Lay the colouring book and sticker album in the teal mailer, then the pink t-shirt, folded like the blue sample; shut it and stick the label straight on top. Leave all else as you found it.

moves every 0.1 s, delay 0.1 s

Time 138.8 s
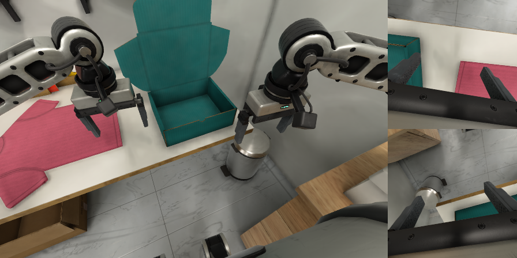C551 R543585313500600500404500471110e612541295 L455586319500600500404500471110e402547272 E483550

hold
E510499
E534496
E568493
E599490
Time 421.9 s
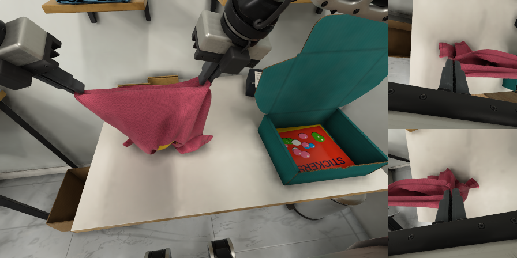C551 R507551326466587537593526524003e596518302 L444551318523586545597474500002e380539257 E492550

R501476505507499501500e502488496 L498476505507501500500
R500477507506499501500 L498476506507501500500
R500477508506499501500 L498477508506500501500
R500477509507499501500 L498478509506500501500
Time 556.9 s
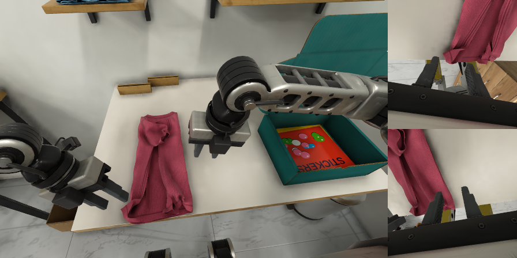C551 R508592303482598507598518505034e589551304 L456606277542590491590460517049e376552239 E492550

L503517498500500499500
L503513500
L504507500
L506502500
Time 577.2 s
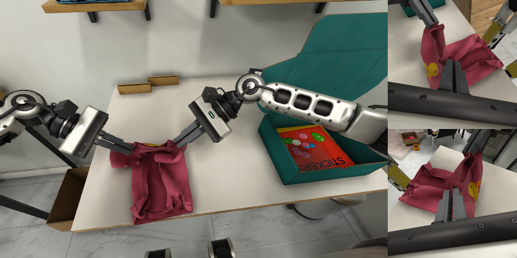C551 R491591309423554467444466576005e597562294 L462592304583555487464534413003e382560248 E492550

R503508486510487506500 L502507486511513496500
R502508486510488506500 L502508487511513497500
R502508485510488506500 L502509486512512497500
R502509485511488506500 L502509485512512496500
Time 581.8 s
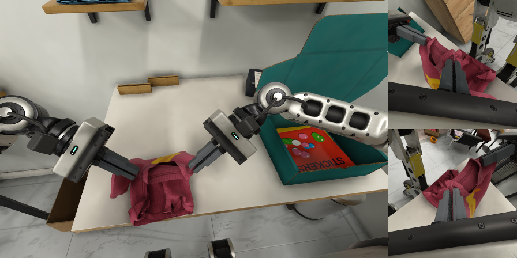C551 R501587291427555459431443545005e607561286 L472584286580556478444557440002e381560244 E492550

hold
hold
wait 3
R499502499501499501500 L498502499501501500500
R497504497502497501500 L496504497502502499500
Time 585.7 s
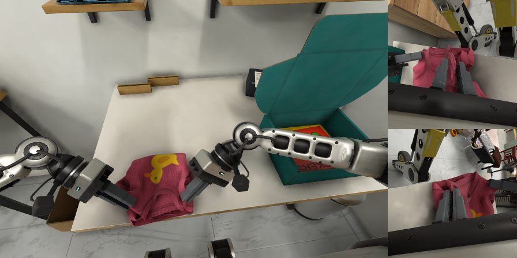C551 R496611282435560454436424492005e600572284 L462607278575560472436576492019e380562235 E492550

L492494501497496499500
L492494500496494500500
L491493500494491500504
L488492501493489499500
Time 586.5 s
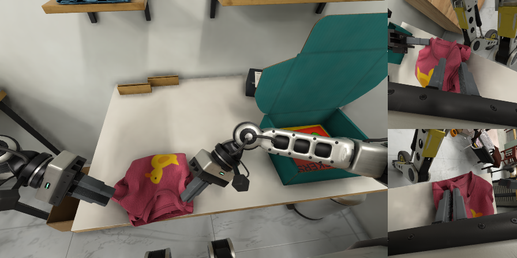C551 R496611282435560454436424492005e600572284 L453600279582555482443574465024e375552228 E492550

L489495503491487499500
L491497503491487500500
L491499503490487501505
L492500503489488501500
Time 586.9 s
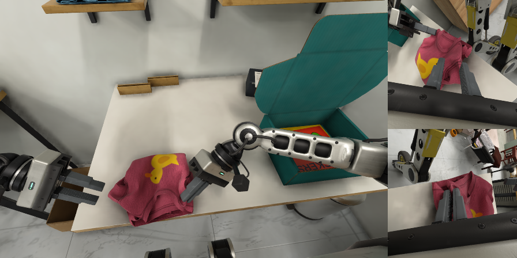C551 R496611282435560454436424492005e600572284 L448598281585552492453568444028e373546223 E492550

L492501503488489501500
L492501504488490501500
L492501504489489501504
L493501504489489502500
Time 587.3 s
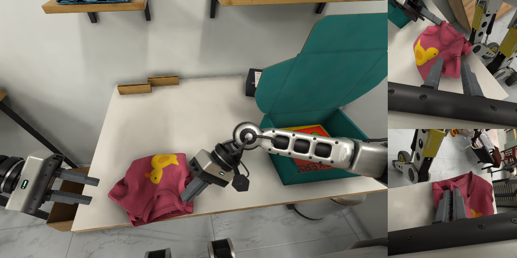C551 R496611282435560454436424492005e600572284 L444598282585553497463556426033e373542221 E492550

L493501504488489502500
L493502504488489501500
L493503504489489501500
L494503505489489502500
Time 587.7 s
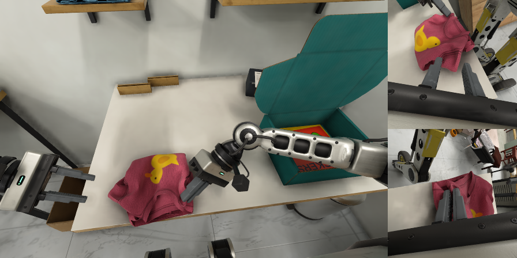C551 R496611282435560454436424492005e600572284 L441599284584554502476540412037e372540220 E492550

L494503506488489502503
L494504506488489501500
L495505506489489501500
L496505506489490501500
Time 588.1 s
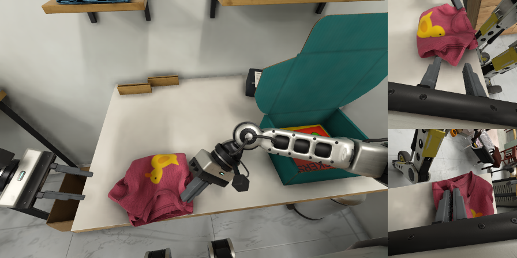C551 R496611282435560454436424492005e600572284 L438601286582557506492523403040e372540220 E492550

L497506505489490501500
L498506505491491502500
L499505504493493502500
L499504503494495501500
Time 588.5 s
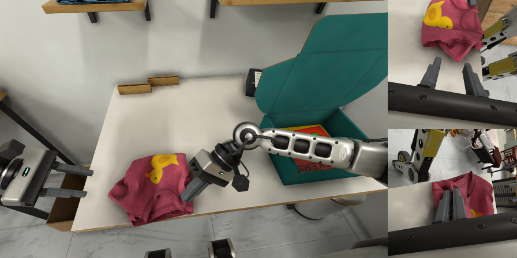C551 R496611282435560454436424492005e600572284 L437603289579560510508506400040e373541221 E492550

L499504503495496500500
L499502502497497500500
hold
hold
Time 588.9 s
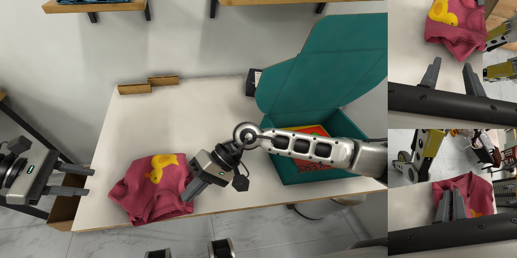C551 R496611282435560454436424492005e600572284 L437605290578561510513499401040e373542222 E492550

hold
L501502498
L502505496501500499497
L504508495501500498500
L505509494500501498497
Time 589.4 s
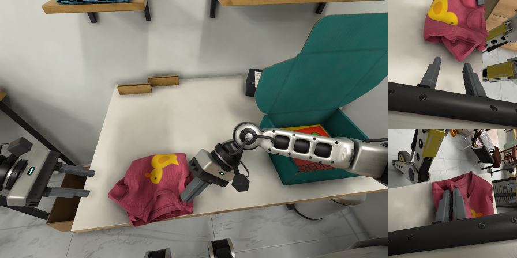C551 R496611282435560454436424492005e600572284 L437606289579561511513500401038e373542221 E492550

L506509494500501498500
L507509495501500498500
L508510495501500497500
L509509496500500497497
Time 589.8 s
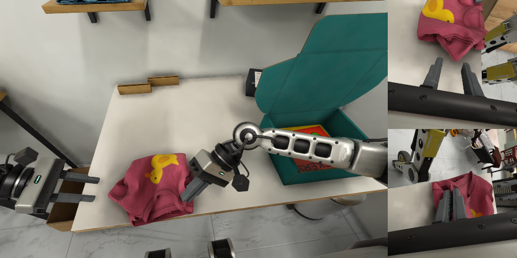C551 R496611282435560454436424492005e600572284 L440610287581558510512501401035e373544221 E492550

L510508499500500498500
L511508500500500498500
L511507500500500498500
L511506501
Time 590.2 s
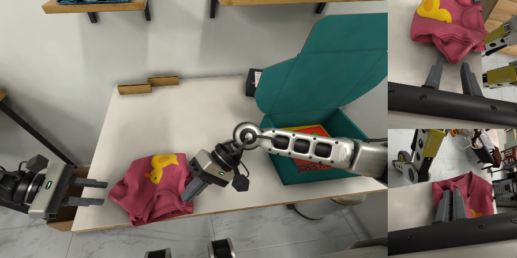C551 R496611282435560454436424492005e600572284 L444613286583555510512500401032e374548222 E492550

L509504501500500499500
L507502500
L504501500
hold
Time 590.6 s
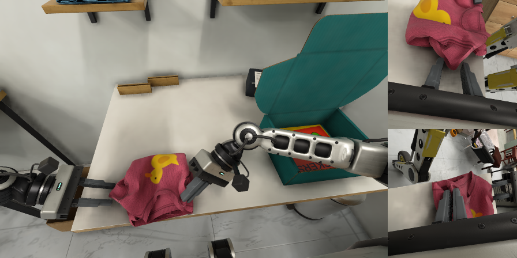C551 R496611282435560454436424492005e600572284 L448615286584553510512500401032e375552223 E492550

hold
L499500500501500500490
hold
L500500500
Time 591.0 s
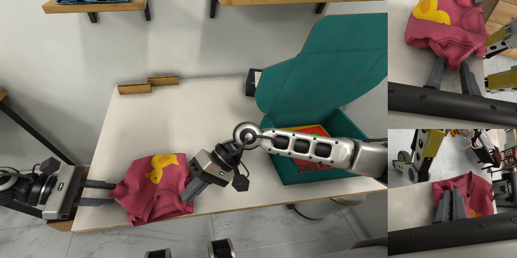C551 R496611282435560454436424492005e600572284 L448615286584553511512501401022e375551223 E492550

hold
L500500500500500500490
hold
hold
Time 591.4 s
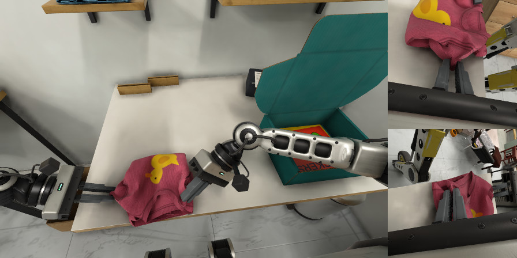C551 R496611282435560454436424492005e600572284 L448615286584553511512501401012e375551223 E492550

hold
L500500500500500500494
hold
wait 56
L501500500499500498500
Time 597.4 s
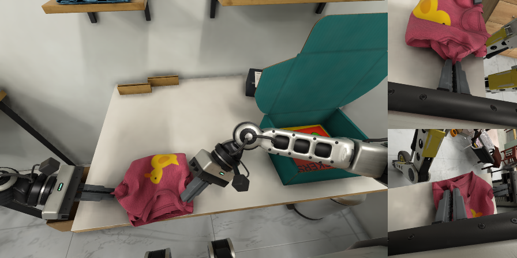C551 R496611282435560454436424492005e600572284 L448615286584553511512501401004e375551223 E492550

L502500501499500497500
L504500501500500497500
L505499501500500497500
L506498502500500496500
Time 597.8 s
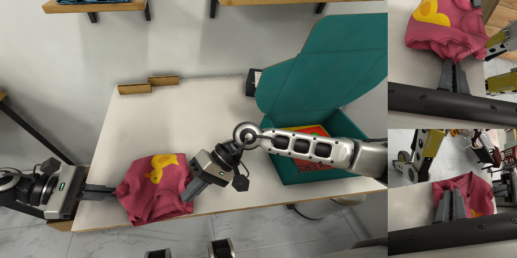C551 R496611282435560454436424492005e600572284 L450615286586550511512500401004e375553223 E492550

L507498502501500495500
L509498502501500495500
L509497502500500496500
L510497502500500496500
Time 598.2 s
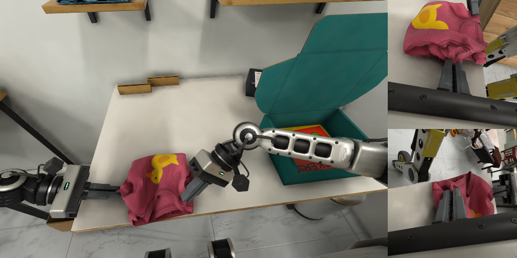C551 R496611282435560454436424492005e600572284 L453614287589544511512500401004e376556224 E492550

L511497503501500496500e502505504
L512498503501500496500e502505505
L511498502500500496500
L507499501
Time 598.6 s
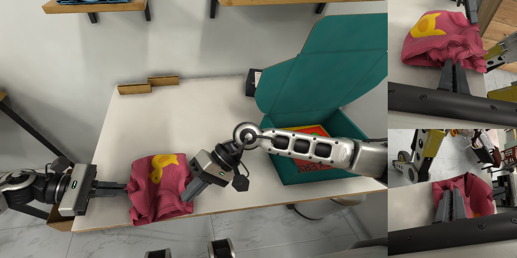C551 R496611282435560454436424492005e600572284 L458613288592538511512500401004e377559226 E492550

hold
hold
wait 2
R500500500500500500505
hold
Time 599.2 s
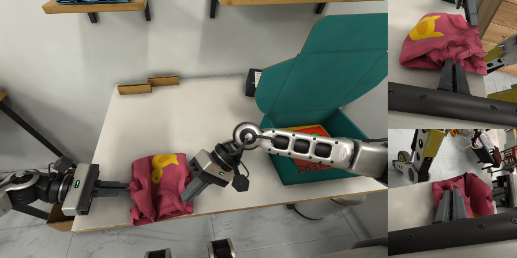C551 R496611282435560454436424492009e600572284 L459613288592537511512499401004e378560226 E492550

hold
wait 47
R500500500500500500508
hold
R500499501
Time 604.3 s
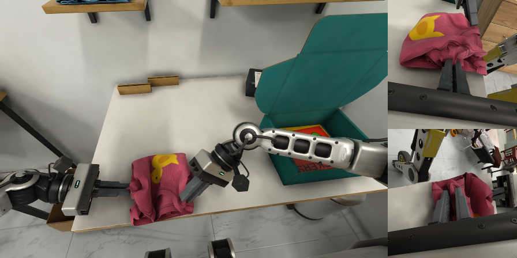C551 R496611282435560454436424492017e600572284 L459613288592537511512499401004e378560226 E492550

hold
R502498501500500500503
R504496502
R508493505
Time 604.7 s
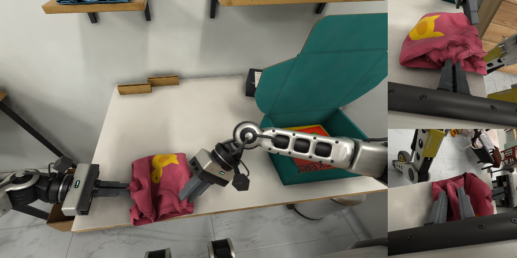C551 R496610282435560454436424492020e600572284 L459613288592537511512499401004e378560226 E492550

R511490508
R510489507501500499500
R504491504502501498500
R500490502503502496503e501490508
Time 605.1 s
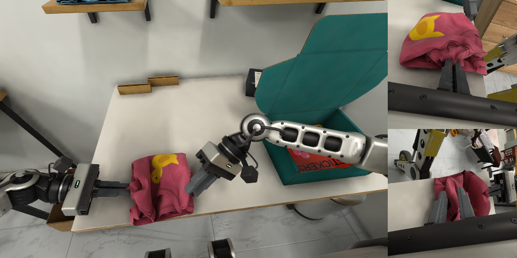C551 R500606285435561454435424492020e603569284 L459613288592537511512499401004e378560226 E492550

R498487502504503493500
R496485502504503492500
R494484502505503491500
R493486503505504491503
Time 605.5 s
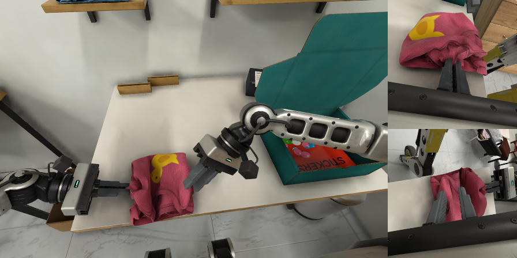C551 R499600286439569460428431490023e602564289 L459613288592537511512499401004e377559226 E492550

R493490503505504491500
R492493502505503491500
R491494503506503491500
R489496504507503491504
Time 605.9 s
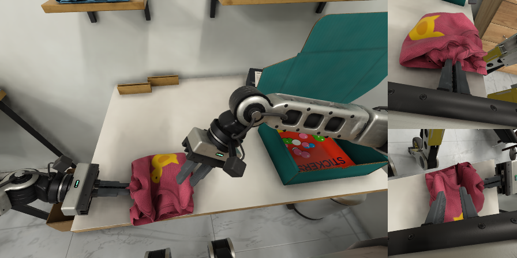C551 R496595287448580470419443490026e596561296 L459613288592537511512499401004e377559226 E492550

R487497504507502491500
R484497504506502491500
R483497504506502491500
R482497504507502491500
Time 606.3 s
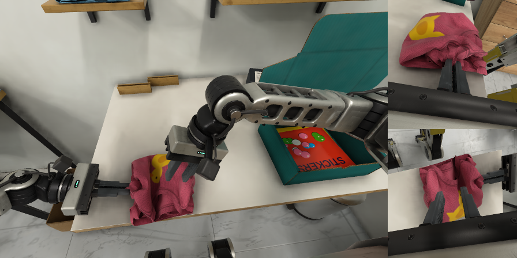C551 R490594289459589480411456488030e584558304 L459613288592537511512499401004e377559226 E492550

R480498504507503491500
R479499504507503491503
R479499504506502492500
R481499503505501494500
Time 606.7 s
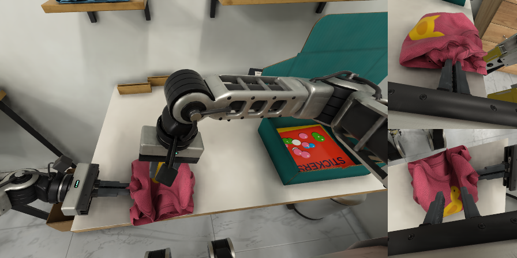C551 R482593290471595491405470488033e567554310 L459613288592537511512499401004e377559226 E492550

R485500502504501495500
R491500502503501497500
hold
R500500500500500500500
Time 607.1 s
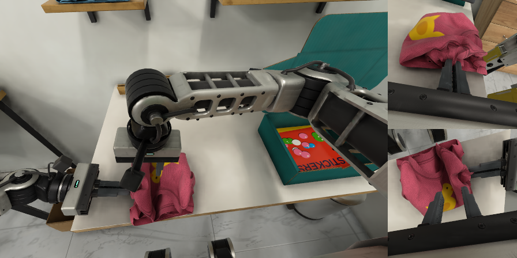C551 R475593292479598498403479488033e555551312 L459613288592537511512499401004e378559226 E492550

hold
hold
R498506500
R496513500499500501500
R495517499499500502500
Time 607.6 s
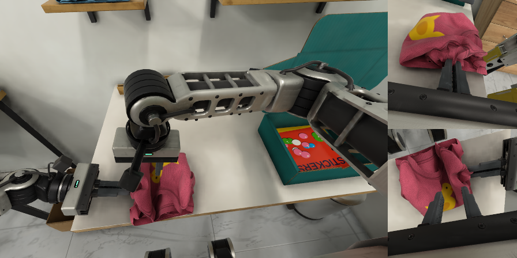C551 R475594292479598498403479488033e555551312 L459613288592537511512499401004e377559226 E492550

R495519499
R496520500500500502500
R495519499
R496517499
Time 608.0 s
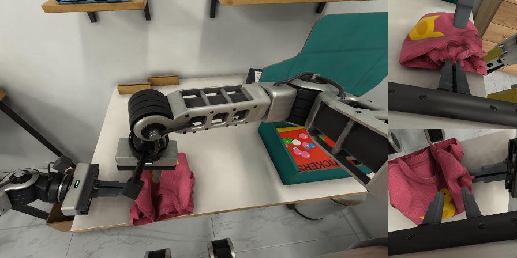C551 R473602291477597497404476488033e555556310 L459613288592537511512499401004e377559226 E492550

R497514500
R498508500
hold
hold
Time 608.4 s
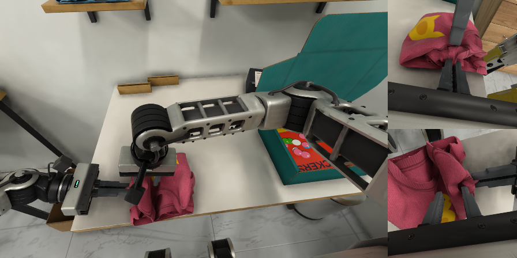C551 R471608291476597497404476488033e554559309 L459613288592537511512499401004e377559226 E492550

R500500500500501500489
hold
hold
hold
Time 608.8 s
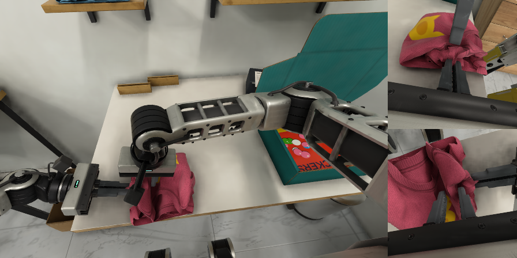C551 R471608291476597497404476489022e554559309 L459613288592537511512499401004e377559226 E492550

R500500500500500500490
hold
hold
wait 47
R500500500500500500494
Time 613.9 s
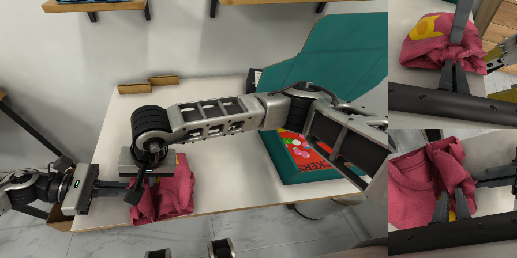C551 R471608291476597497404476489012e554559309 L459613288592537511512499401004e377559226 E492550

hold
hold
R500500500500500500504
R500500500500500500495
